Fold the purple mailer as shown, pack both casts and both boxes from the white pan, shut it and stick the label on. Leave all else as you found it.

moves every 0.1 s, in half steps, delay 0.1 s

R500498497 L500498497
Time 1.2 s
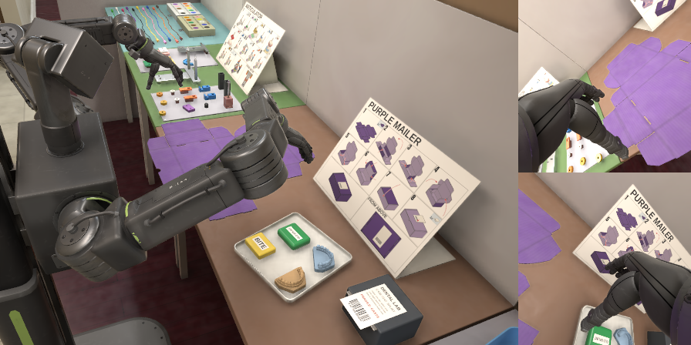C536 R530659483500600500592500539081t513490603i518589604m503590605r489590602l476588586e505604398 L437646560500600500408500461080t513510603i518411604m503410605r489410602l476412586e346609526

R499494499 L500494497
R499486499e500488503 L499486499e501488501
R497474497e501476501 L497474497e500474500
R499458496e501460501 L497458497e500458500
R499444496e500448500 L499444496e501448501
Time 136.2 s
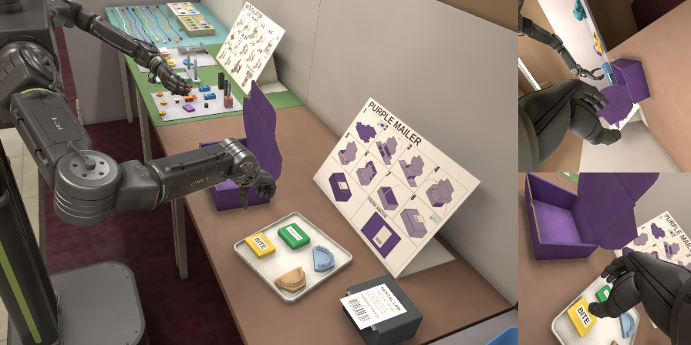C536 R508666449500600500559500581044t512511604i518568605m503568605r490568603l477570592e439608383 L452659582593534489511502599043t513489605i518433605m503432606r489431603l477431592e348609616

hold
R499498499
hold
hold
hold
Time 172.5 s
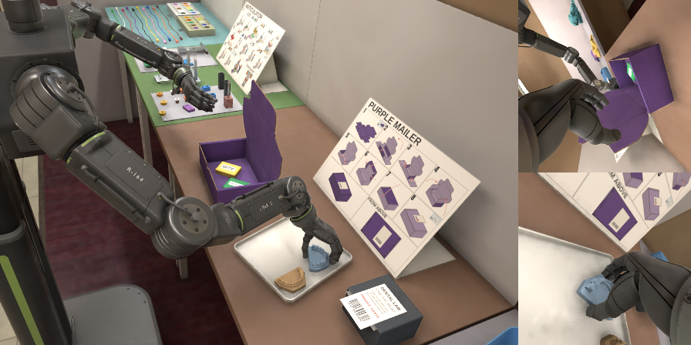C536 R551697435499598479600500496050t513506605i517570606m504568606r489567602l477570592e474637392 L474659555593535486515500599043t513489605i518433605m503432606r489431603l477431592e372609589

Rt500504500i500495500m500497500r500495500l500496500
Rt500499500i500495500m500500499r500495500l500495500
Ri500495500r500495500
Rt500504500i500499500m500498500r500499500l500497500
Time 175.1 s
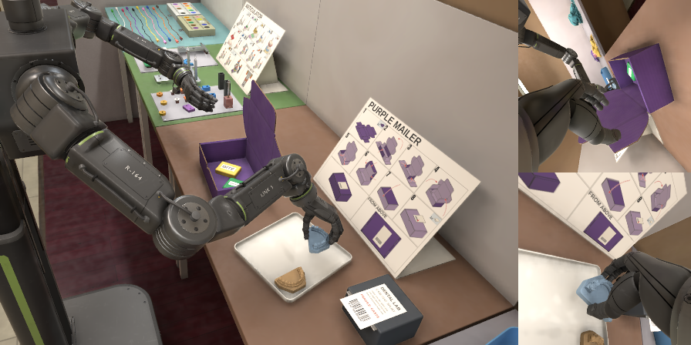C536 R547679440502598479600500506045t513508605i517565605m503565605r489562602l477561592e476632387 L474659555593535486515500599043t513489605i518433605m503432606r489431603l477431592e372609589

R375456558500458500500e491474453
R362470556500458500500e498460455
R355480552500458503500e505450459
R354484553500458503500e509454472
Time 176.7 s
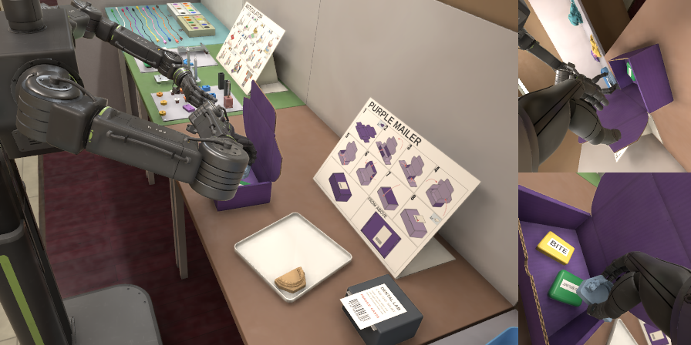C536 R497677499516598486562501578045t513508605i517565605m503565605r489562602l477561592e489618413 L474659555593535486515500599043t513489605i518433605m503432606r489431602l477431592e372609589

R496580513
R497568500501498499500e480548505
R497550497e483538503
R497536497t500515499i500493499m500494499r501499500e487528501
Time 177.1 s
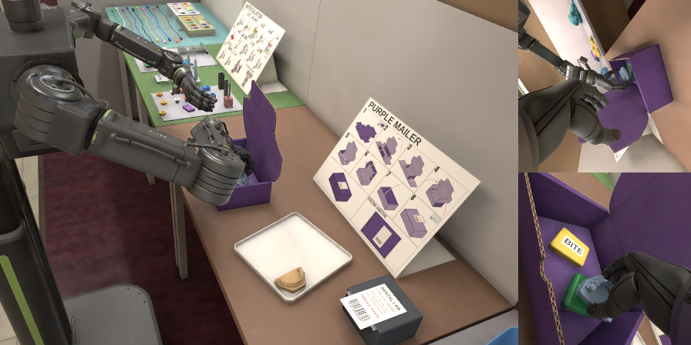C536 R497689501516598487561501579045t513508605i517565605m503565605r489562602l477561592e486625415 L474659555593535486515500599043t513489605i518433605m503432606r489431602l477431592e372609589

R499522496t500505500i500498500m500498500r500499500e493514501
R497510494t500499500i500501500m500501500r500501500l500501500
Rt500499500i500501500m500501500r500502500l500502500
Rt500498500i500502500m500502500r500503500l500503500
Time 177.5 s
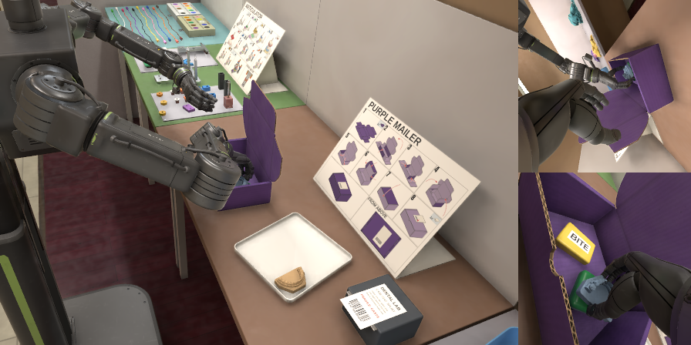C536 R497691501517598487561500579049t513506605i518567605m503567606r489562602l477562592e485627415 L474659555593535486515500599043t513489605i518433605m503432606r489431603l477431592e372609589

Rt500498500i500502500m500502500r500503500l500503500
Rt500495500i500507500m500507500r500508500l500507500
Rt500495500i500509500m500509500r500513500l500512500
Rt500497500i500507500l500511499
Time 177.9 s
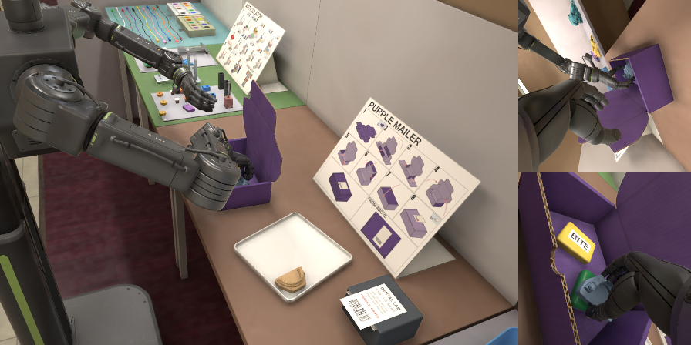C536 R497691501517598487561500579059t513502605i518573605m503573606r489570602l477570592e485627415 L474659555593535486515500599043t513489605i518433605m503432606r489431602l477431592e372609589

hold
Rt500501500l500504499
hold
R499498496
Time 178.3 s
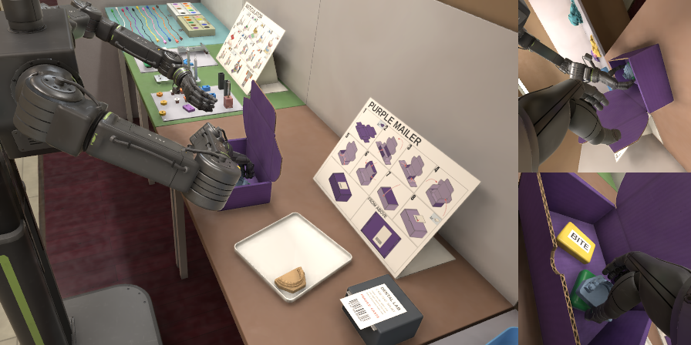C536 R497691501517598487561500579063t513501605i518576605m503577606r489577602l477576591e485627415 L474659555593535486515500599043t513489605i518433605m503432606r489431602l477431592e372609589

hold
hold
hold
R499460499
R499422496501498501500l500501500
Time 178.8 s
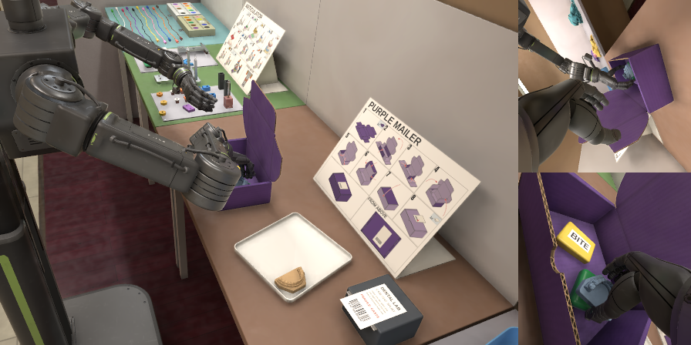C536 R497691500516598487561500579062t513502605i518576605m503577606r489577602l477577591e485626415 L474659555593535486515500599043t513489605i518433605m503432606r489431603l477431592e372609589

R496390484503486503500t500501500
R495386469503470509500e525424442
R501410443500460514500m500499500
R508440425496454518500
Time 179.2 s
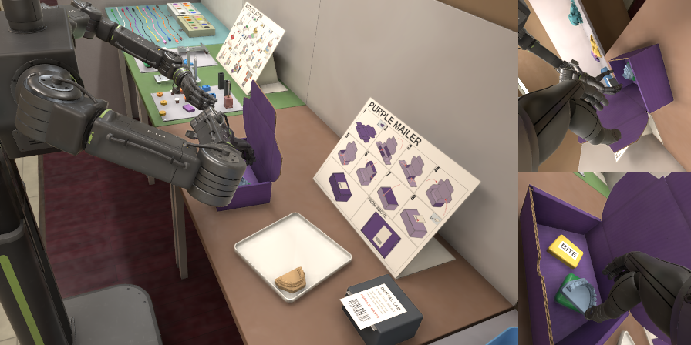C536 R496675497515598490551501586062t513502605i518576605m503577606r489577602l477578591e489617407 L474659555593535486515500599043t513489605i518433605m503432606r489431603l477431592e372609589

R514468408493454521500
R518484401493454521500
R521492396493454524500
R522496394493454524500
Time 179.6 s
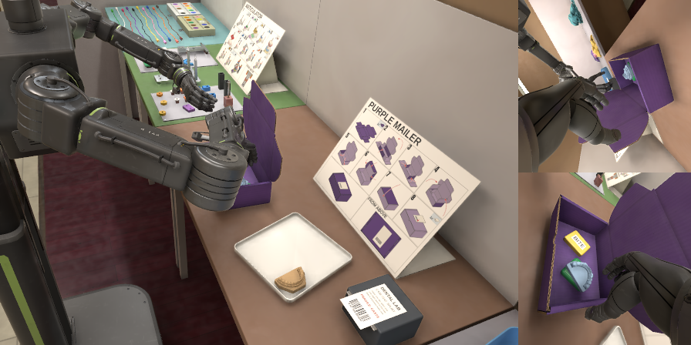C536 R499671483507599488528509596061t513502605i518576605m503576606r489577602l477578591e488608393 L474659555593535486515500599043t513489605i518433605m503432606r489431602l477431592e372609589

R524498393491454523500
R525498394493454521500
R530498393496454518500
R537500392498454513500
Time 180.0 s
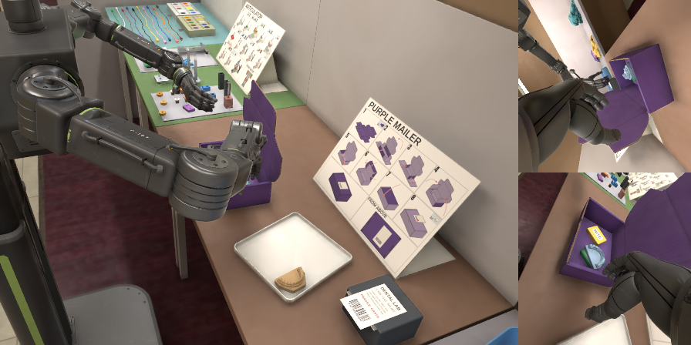C536 R502671467499599484503516599061t513502605i518576605m503576606r489577602l477578591e484604382 L474659555593535486515500599043t513489605i518433605m503432606r489431603l477431592e372609589

R547504385504456501500e467494440
R557506378511460489500e461498437
R566510373517462480500e455498434
R572512371520462478500
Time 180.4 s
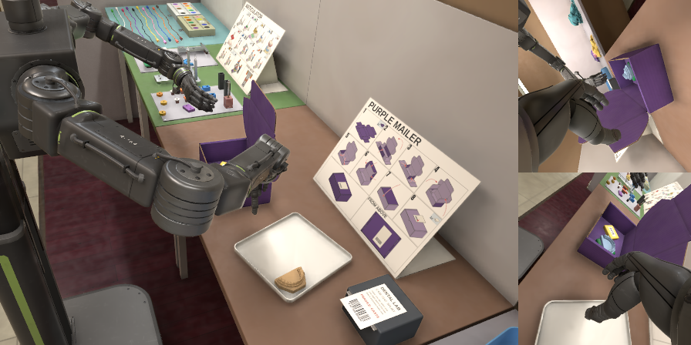C536 R510672449504599489481512597061t513502605i518576605m503576606r489577602l477578591e478603372 L474659555593535486515500599043t513489605i518433605m503432606r489431603l477431592e372609589

R575514371521462476500
R576514372522462473500
R578514374522462473500
R575518376522462473500
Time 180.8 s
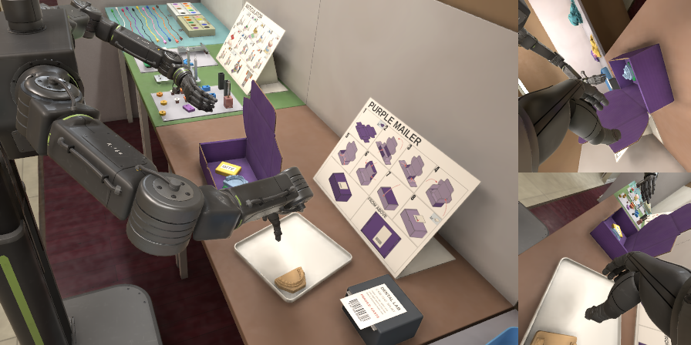C536 R523674430517598503463504593061t513502605i518576605m503576606r489577602l477578591e472605365 L474659555593535486515500599043t513489605i518433605m503432606r489431602l477431592e372609589

R562540395522462473500
R546562418522464473500
R527556451516474479500
R514536475
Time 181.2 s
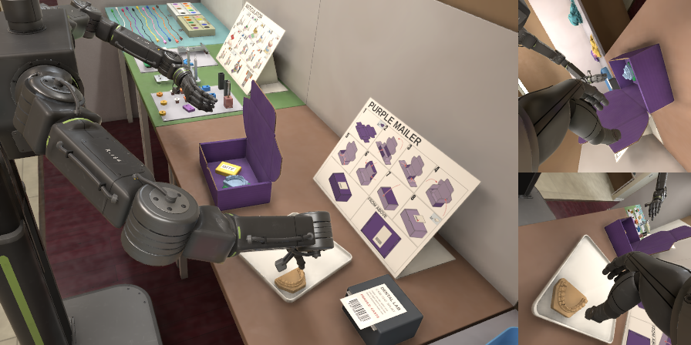C536 R532681416527594518446499584061t513502605i518576605m503576606r489577602l477578591e472610366 L474658555593535486515500599043t513489605i518433605m503432606r489431602l477431592e372609589

R504514490
hold
hold
hold
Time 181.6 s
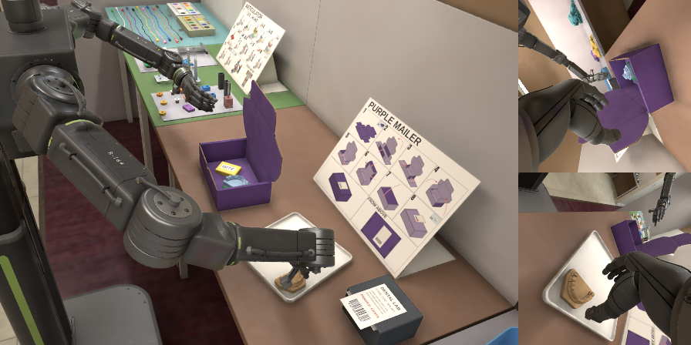C536 R533683415530593521444500583061t513502605i518576605m503576606r489577602l477578591e472611366 L474658555593535486515500599043t513489605i518433605m503432606r489431603l477431592e372609589

R499528501499498499500e511508514
R499554501
R500566503
R499558501
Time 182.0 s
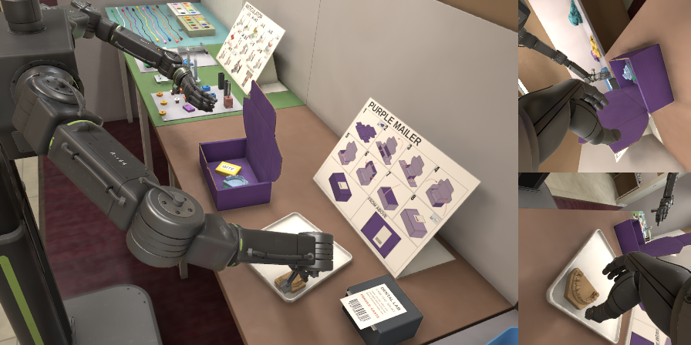C536 R533689415530593520443500582061t513502605i518576605m503576606r489577602l477578591e473613369 L474659555593535486515500599043t513489605i518433605m503432606r489431603l477431592e372609589

R496538504
R493518507
R489506511
R484500518
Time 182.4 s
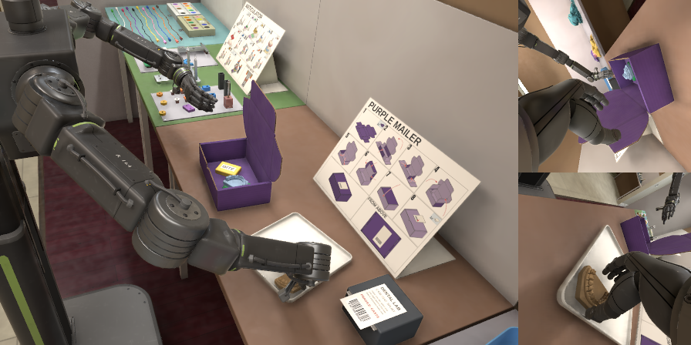C536 R532694416530593520443500582061t513502605i518576605m503576606r489577602l477578591e474616370 L474658555593535486515500599043t513489605i518433605m503432606r489431603l477431592e372609589

R483500522
R484500521
R487500515
R493500507
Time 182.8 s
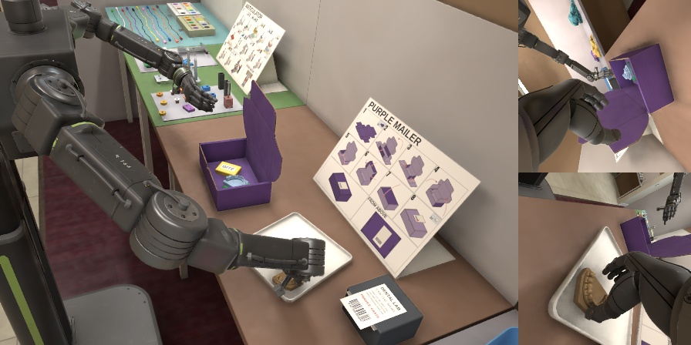C536 R530694419530593520443501582061t513502605i518576605m503576606r489577602l477578591e473615369 L474659555593535486515500599043t513489605i518433605m503432606r489431603l477431592e372609589

R500500494
R509502486
R509510486
R504516490
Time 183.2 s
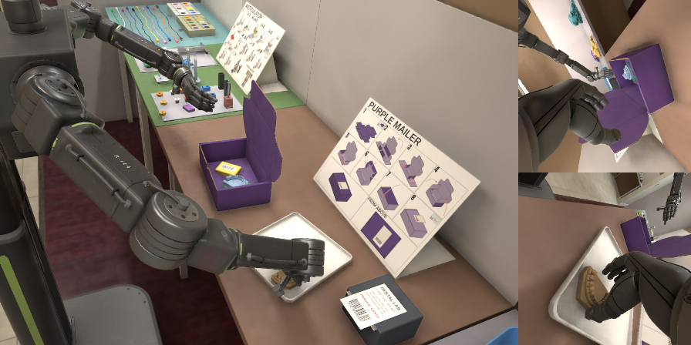C536 R531695418530593520443500582061t513502605i518576605m503576606r489577602l477578591e473616370 L474658555593535486515500599043t513489605i518433605m503432606r489431603l477431592e372609589

R501516496
R499510499
R497504500
hold
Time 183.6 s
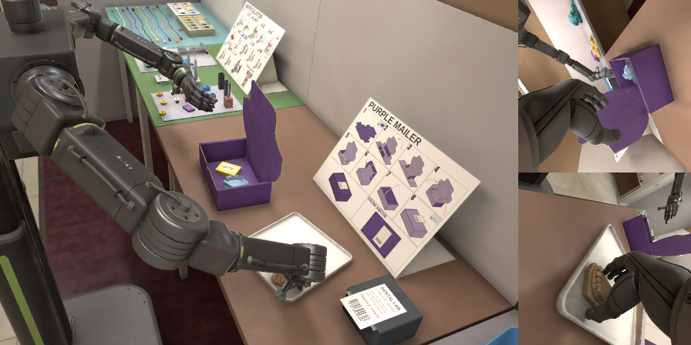C536 R531697418530593520443500582061t513502605i517576605m503576606r489577602l477578591e474617371 L474658555593535486515500599043t513489605i518433605m503432606r489431603l477431592e372609589

Rt500505500i500495500m500495500r500495500l500497501
hold
Rm500495500r500495500l500495501
Rt500504500i501495500m500495500r500495500l500494500
Rt500504500i501495500m500495500r500495500l500495500
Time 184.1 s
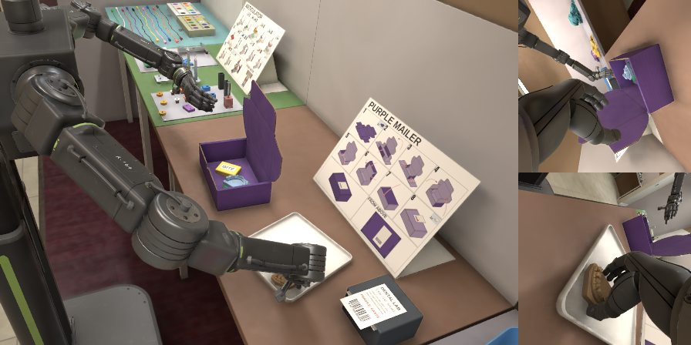C536 R531697418530593520443500582053t513507605i517574605m503571606r489572602l477574592e473617371 L474659555593535486515500599043t513489605i518433605m503432606r489431602l477431592e372609589

Rt500504500i501495500m500495500r500495500l500495500
Rt500499500i500494500m500499499r500495500l500495500
Rr500495500l500495500
Ri500495500r500495500l500495500
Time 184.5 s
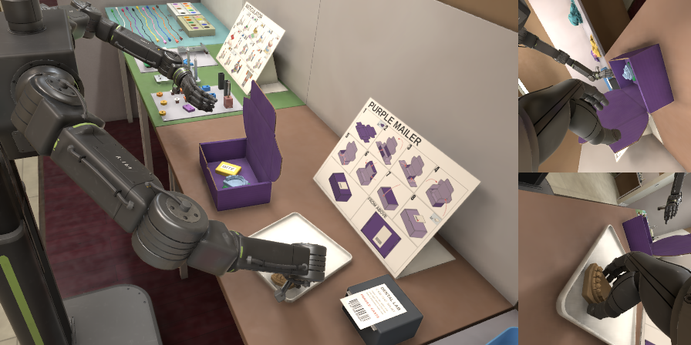C536 R531697418530593520443500582049t513507605i517570605m503568606r489566602l477567592e473617371 L474659555593535486515500599043t513489605i518433605m503432606r489431602l477431592e372609589

Ri501495500r500495500l500495500
Rr500495500l500495500
Ri501495500r500495500l500495500
Ri500495500r500495500l500495500
